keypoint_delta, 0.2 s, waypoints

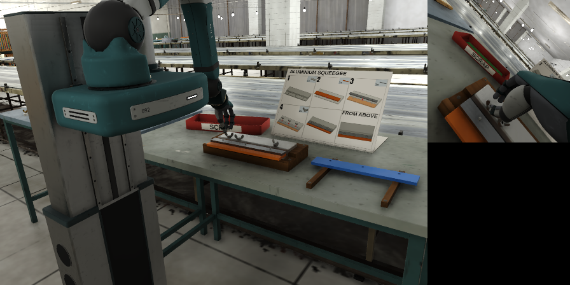R 24 361 1202, 7 98 16, 42 -17 89, 16, tips 16 33 123, 21 63 124, 4 65 125. Base. Camera 460, -2 33 94, 100 6 0

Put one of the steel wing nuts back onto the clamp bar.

R499500500498501493504498506t499494501i500504501m500501501 B500500500
